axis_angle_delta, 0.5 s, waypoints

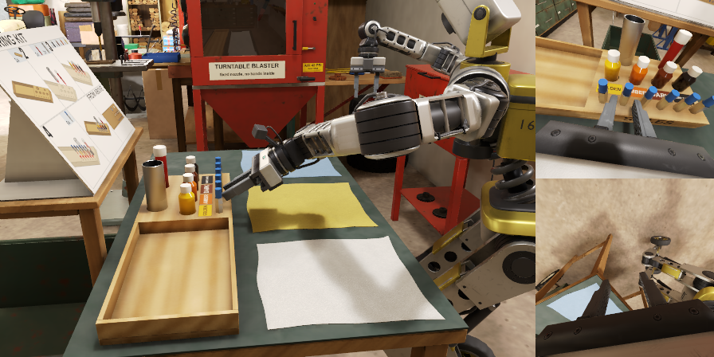R 378 -345 163, -5 20 -98, -97 -25 0, 51. L 514 369 71, 77 36 -53, 42 -91 0, 27. Base. Camera 75 1131 453, 38 -84 -37, -91 -41 -1

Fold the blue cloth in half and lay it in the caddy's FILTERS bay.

right position: 0.8 0.0 0.0; rotation: -0.92 -0.15 0.35 0.8
left position: -3.3 -3.3 2.3; rotation: -0.62 0.26 0.74 4.0
base: 0.0 0.0 0.0
